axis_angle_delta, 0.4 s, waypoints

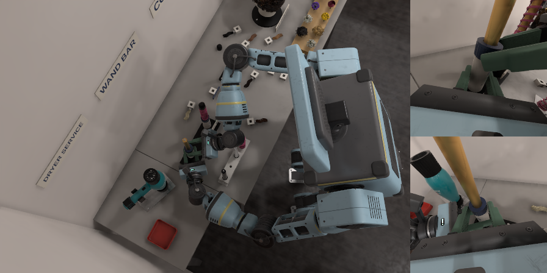R 593 -64 146, 86 0 -51, -1 -100 -1, 40. L 603 -74 89, 15 -96 -23, -99 -15 0, 33. Base. Camera 397 405 1719, 8 -31 -95, -100 3 -9

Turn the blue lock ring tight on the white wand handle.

right position: 2.9 -0.7 0.0; rotation: 0.29 0.75 -0.59 0.2
left position: 0.0 -0.1 0.0; rotation: 0.41 0.90 -0.14 0.4; gripper: 2.3
base: 0.0 0.0 0.0
